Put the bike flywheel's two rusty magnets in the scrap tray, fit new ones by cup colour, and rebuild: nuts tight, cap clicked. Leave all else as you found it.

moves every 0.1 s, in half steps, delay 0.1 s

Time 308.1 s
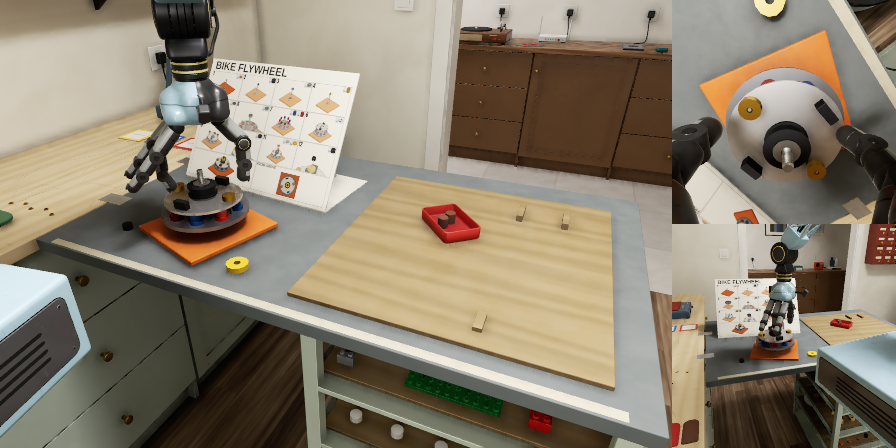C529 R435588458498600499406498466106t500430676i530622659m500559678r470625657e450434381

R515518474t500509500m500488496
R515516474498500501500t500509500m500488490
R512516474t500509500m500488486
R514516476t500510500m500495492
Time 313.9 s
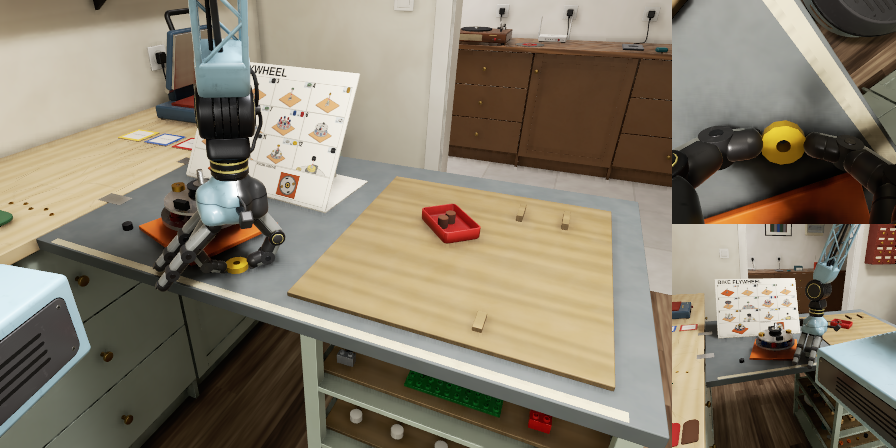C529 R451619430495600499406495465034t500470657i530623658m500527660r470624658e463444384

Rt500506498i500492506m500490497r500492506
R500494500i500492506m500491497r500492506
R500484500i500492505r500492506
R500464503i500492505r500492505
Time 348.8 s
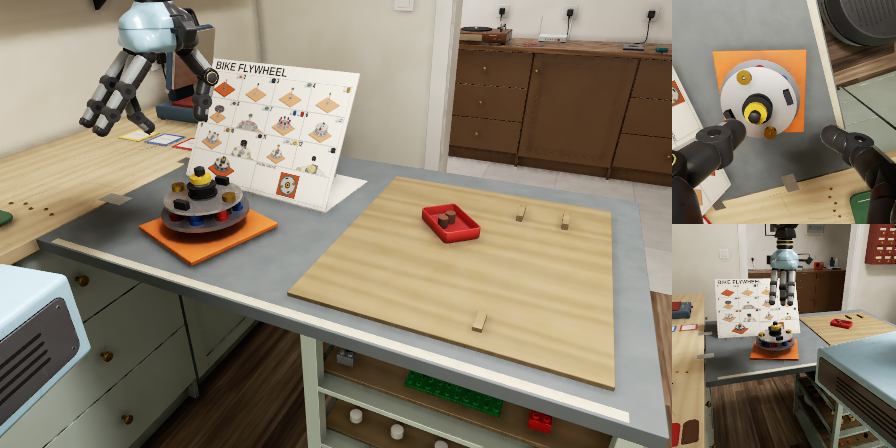C529 R428557452500600500425500434070t500452674i530625657m500546677r470625657e444419360

hold
hold
hold
hold
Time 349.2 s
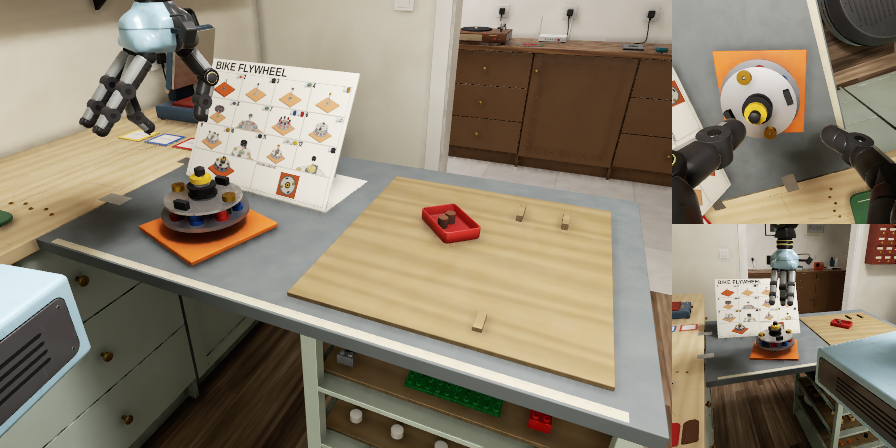C529 R428557452500600500425500434070t500452674i530625657m500546677r470625657e444419360

done
